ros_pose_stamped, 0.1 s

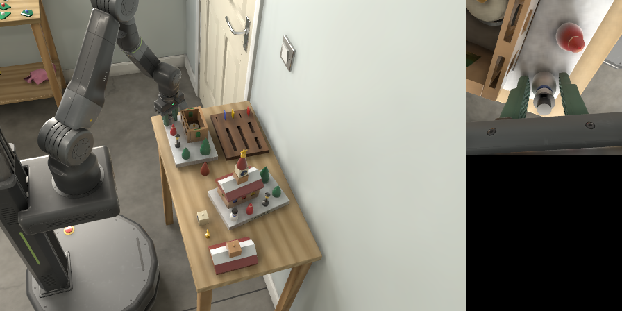R 416 239 36, 0 0 -100, -87 -49 0, 34. Base. Camera 210 -938 1273, 24 59 -77, 95 -30 7
pose: {position: {x: 0.4155, y: 0.2390, z: 0.0356}, orientation: {x: 0.863, y: -0.505, z: 0.000, w: 0.001}}
gripper: {position: 0.0344}
base: {forward: 0.0000, left: 0.0000, turn_left: 0.000}

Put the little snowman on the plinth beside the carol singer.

pose: {position: {x: 0.4157, y: 0.2388, z: 0.0359}, orientation: {x: 0.863, y: -0.505, z: 0.000, w: 0.001}}
gripper: {position: 0.0416}
